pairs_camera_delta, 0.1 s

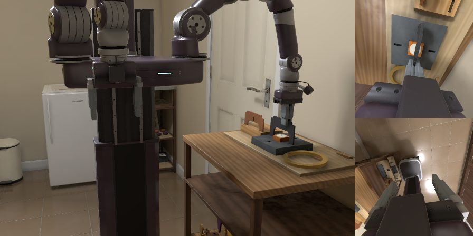R -147 -13 828, 0 97 23, -95 7 -31, 94. L 410 15 1295, 0 97 23, 94 -8 33, 6. Base. Camera 426, 0 -97 -23

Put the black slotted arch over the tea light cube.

R: position x=+0 y=+0 z=+0 rotation rx=+0.0 ry=+0.0 rz=-0.1 | L: position x=+0 y=+3 z=+1 rotation rx=+0.3 ry=-0.1 rz=+0.1 grip=-5 | base forward=+0 left=+0 turn_left=+0.0
